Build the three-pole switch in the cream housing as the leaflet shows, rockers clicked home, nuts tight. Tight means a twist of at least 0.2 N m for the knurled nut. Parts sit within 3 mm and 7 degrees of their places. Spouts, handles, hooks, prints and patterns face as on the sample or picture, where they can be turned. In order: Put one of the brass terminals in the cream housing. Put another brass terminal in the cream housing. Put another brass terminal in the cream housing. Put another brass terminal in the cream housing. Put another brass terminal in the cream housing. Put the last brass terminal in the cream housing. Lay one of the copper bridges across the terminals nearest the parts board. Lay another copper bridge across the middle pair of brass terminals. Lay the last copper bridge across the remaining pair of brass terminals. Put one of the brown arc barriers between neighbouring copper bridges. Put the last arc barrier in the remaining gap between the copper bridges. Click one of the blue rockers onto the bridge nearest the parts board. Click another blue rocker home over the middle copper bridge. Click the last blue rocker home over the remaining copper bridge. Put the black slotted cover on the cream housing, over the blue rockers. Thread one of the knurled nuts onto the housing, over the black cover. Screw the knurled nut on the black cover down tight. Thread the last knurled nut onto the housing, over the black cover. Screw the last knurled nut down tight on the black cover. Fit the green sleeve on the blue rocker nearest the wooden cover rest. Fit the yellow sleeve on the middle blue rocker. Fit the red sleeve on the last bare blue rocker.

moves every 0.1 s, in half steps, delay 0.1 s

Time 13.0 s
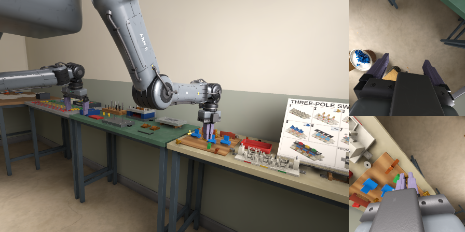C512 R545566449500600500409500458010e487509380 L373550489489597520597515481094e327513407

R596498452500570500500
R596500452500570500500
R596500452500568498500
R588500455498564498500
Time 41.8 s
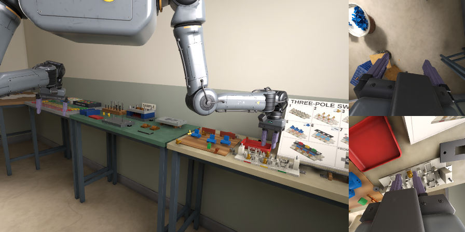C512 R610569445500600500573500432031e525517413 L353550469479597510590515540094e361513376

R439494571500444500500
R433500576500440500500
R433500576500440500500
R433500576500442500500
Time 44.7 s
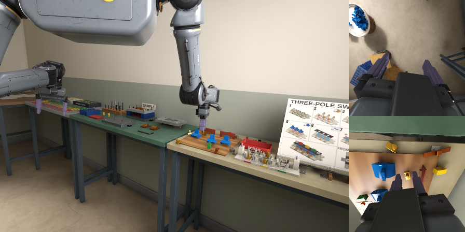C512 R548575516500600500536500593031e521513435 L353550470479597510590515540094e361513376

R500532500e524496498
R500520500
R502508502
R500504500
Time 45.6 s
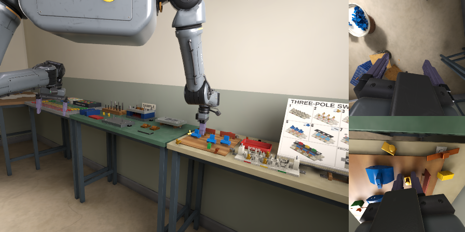C512 R548581516500600500536500593017e525512435 L353550470479597510590515540094e361513376

hold
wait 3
R500494500
R500484500
R500464500
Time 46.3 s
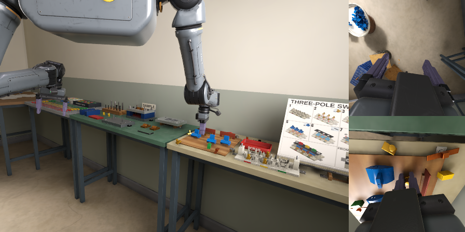C512 R548581516500600500536500593015e525512435 L353550470479597510590515540094e361513376

R500446500
R505442493500508500500
R515448481500518500500
R532468458500536500500
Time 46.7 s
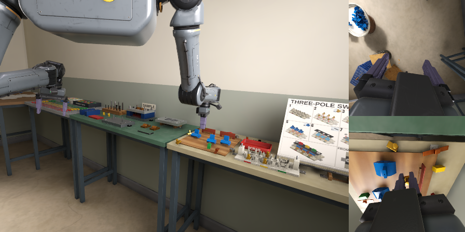C512 R548570516500600500538500592015e519513436 L353550470479597510590515540094e361513376

R548486435500552500500
R558498422498560500500
R562500419498562500500
R564500419500562500500
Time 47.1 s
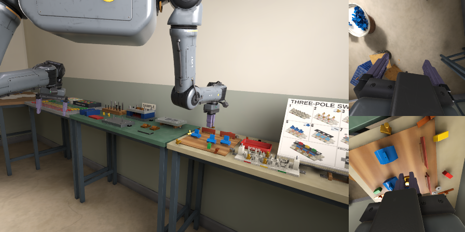C512 R558566502499600500569500573015e513516430 L353550469479597510590515540094e361513376

R563500417500564500500
R563500417500564500500
R564500419498562498500
R564500419498562498500
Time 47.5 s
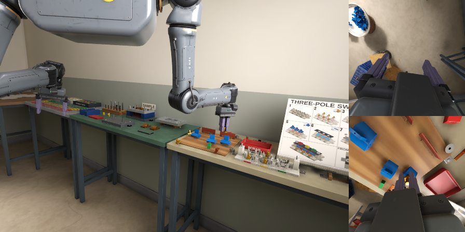C512 R572566484499600501595501531015e511518423 L353550469479597510590515540094e361513376

R563500417500562500500
R563500417500562500500
R562500419498562500500
R557504428500558500500
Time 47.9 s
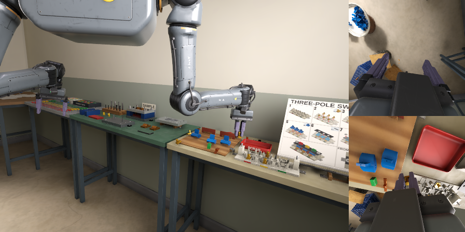C512 R587566465499600501598501483015e513519418 L352550470479597510590515540094e361513376

R549510437500552500500
R532522458498536498500
R515532481498518498500
R503528495500506500500
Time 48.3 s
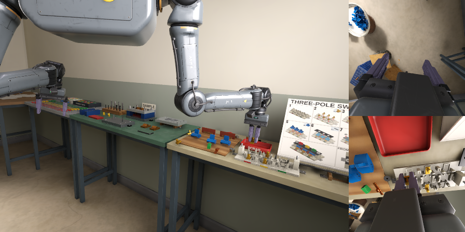C512 R597569452499600500585501447015e516519414 L353550469479597510590515540094e361513376

R500518500
R500510500
R500506500
hold
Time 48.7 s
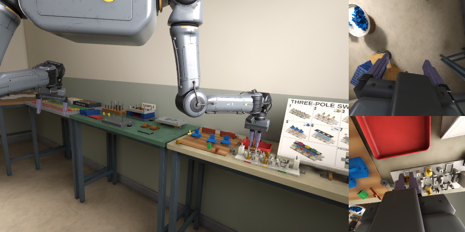C512 R598573451499600500583501445015e517519412 L353550470479597510590515540094e361513376

hold
hold
R500500500
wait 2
R500508500498502500500
R500516500496502503500
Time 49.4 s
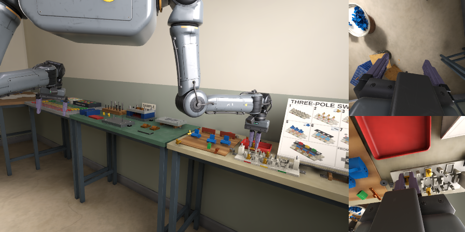C512 R597574451499600500583501445015e517519412 L353550470479597510590515540094e361513376

R498520498495500505500
R496518501493500505500
R496516501495500505500
R500512500
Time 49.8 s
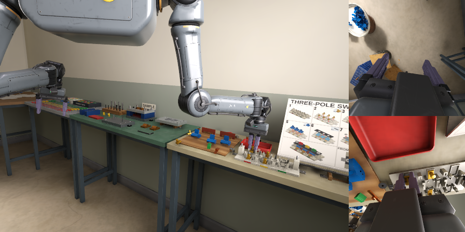C512 R597578451496600495583501444015e520519411 L353550470479597510590515540094e361513376

R504506497500500500500
R507504495
R504504497
R500502502
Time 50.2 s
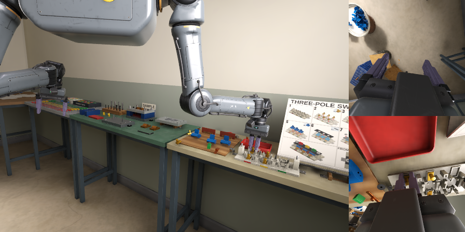C512 R598579451495600495583502444015e521519412 L352550470479597510590515540094e361513376

R501502506
R501502506
R500502502507500495500
R500500500511500492500
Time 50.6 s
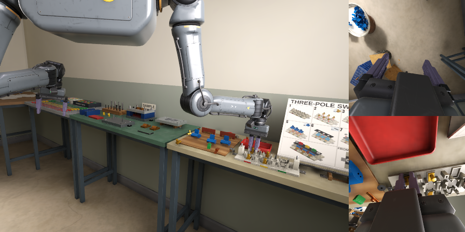C512 R598580451496600495583501444015e522518412 L353550469479597510590515540094e361513376

R500500498507500495500
hold
hold
hold
R500500500500500500510
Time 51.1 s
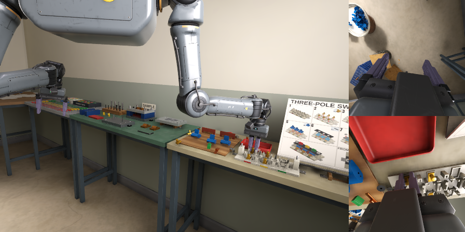C512 R598580451499600500583501444015e518519411 L353550470479597510590515540094e361513376

hold
hold
hold
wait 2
R500496500
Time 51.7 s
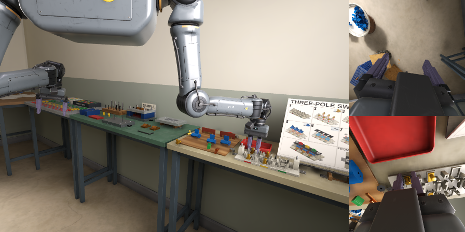C512 R598580451499600500583501444025e518519411 L353550470479597510590515540094e361513376

R500490500
R498490500
hold
hold
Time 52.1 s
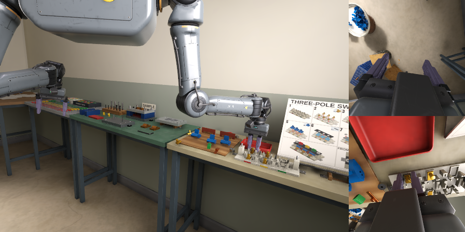C512 R597578451499600500583501444025e518519411 L353550470479597510590515540094e361513376

hold
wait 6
R500500500500500500503e512498502
R500482500e515500495
R502456500e517500481
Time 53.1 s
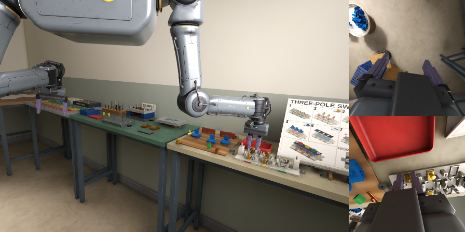C512 R597578451499600500583500444025e519519411 L352550470479597510590515540094e361513376

R490444504502492502500e517502465
R470426503506480499500e510502452
R437424510510454496500
R402446520511424494500
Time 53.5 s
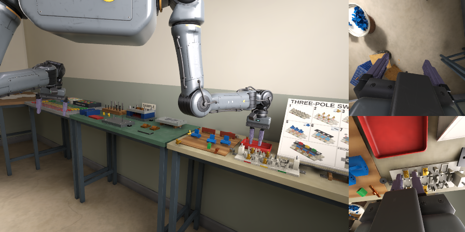C512 R597568451500600499587499451028e520519409 L353550470479597510590515540094e361513376

R396486521507416493500
R400500520505414491500
R400500522504412489500
R400500520502412488500
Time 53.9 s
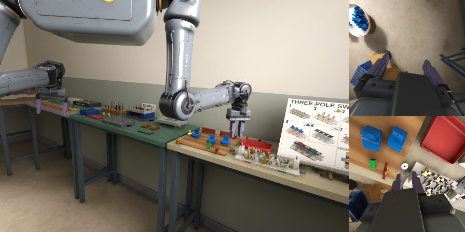C512 R574563456504600507599495515028e504520399 L353550470479597510590515540094e361513376

R398500521502414486500e445486438
R400500522501414484500e472482426
R400500522501414484500e493478420
R400500522499414482500e515476419
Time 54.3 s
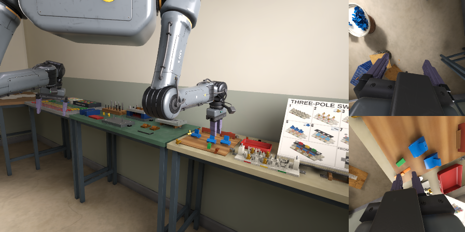C512 R551563461510599513566484573028e493517384 L352550470479597510590515540094e361513376

R402500522499414480500e554476420
R400500522499414480500
R402506522497420480500
R410518521495426481500
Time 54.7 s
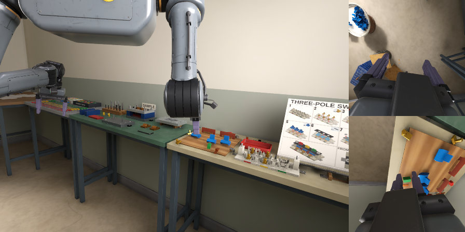C512 R529563466514597519504480598028e508511366 L352550469479597510590515540094e361513376

R414526522495428481500
R414532520495428481500
R428534516495434481500
R459522511496456487500
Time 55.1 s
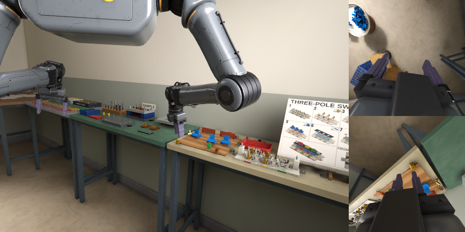C512 R509569469518595524448488585028e545506377 L353550470479597510590515540094e361513376

R483510509497478492500
R493506505500490498500
R501504504
hold
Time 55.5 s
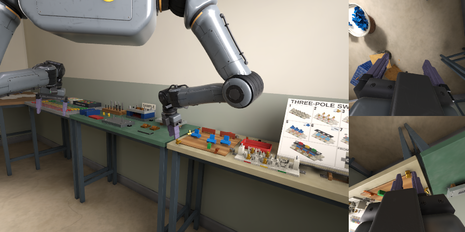C512 R505572470518595526434492575028e552504388 L352550470479597510590515540094e361513376

hold
R500500502
hold
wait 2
R503504506
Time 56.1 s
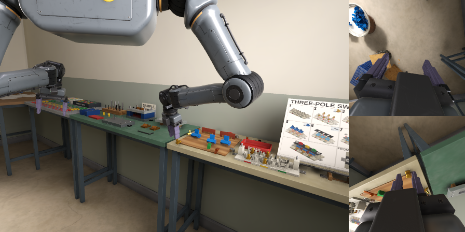C512 R505572471518595526434492575028e552504388 L353550470479597510590515540094e361513376

R506508509
R508516509
R508526509
R506532509
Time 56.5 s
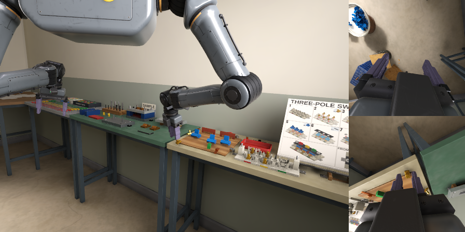C512 R506574472518595526435492575028e551505387 L353550470479597510590515540094e361513376

R505530507
R503520506
R503510504
hold
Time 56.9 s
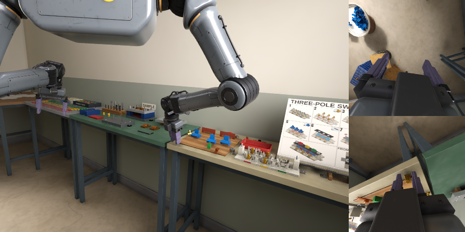C512 R507580474518595526435492575028e549507388 L353550470479597510590515540094e361513376

hold
R500500500500500500472
hold
hold
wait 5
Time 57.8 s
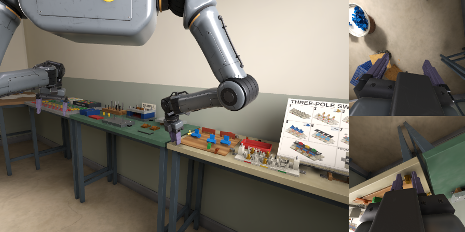C512 R508581474518595526435492575021e549507388 L353550470479597510590515540094e361513376

hold
hold
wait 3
Re509496509
Re519492517
